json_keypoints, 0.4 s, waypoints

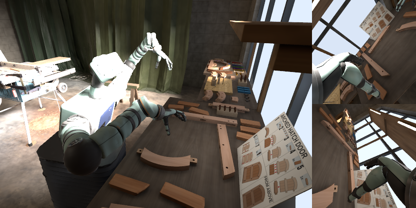R 521 -96 211, 45 7 -89, 58 73 36, 81, tips 13 -10 103, 18 89 104, 3 90 105. L 398 390 347, 0 0 -100, -96 29 0, 81, tips 13 10 103, 18 -89 104, 3 -90 105. Base. Camera 535 -782 641, -14 89 -43, 99 16 1
{"right": {"points": [467.0, -104.8, 317.9, 492.0, -133.0, 193.4, 550.7, -59.5, 229.2], "thumb": [12.7, -10.4, 103.3], "index": [17.8, 89.0, 104.3], "middle": [3.4, 89.7, 105.3]}, "left": {"points": [397.7, 390.1, 467.3, 349.4, 404.8, 347.4, 445.7, 375.6, 347.2], "thumb": [12.7, 10.3, 103.3], "index": [17.8, -89.0, 104.3], "middle": [3.5, -89.5, 105.2]}, "base": [0.0, 0.0, 0.000]}

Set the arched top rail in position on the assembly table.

{"right": {"points": [479.3, -140.4, 279.5, 445.0, -165.1, 156.5, 532.1, -115.3, 163.3], "thumb": [12.6, -10.3, 103.3], "middle": [3.4, 89.6, 105.3]}, "left": {"points": [397.7, 390.3, 467.1, 349.3, 404.9, 347.2, 445.6, 375.8, 347.1]}}
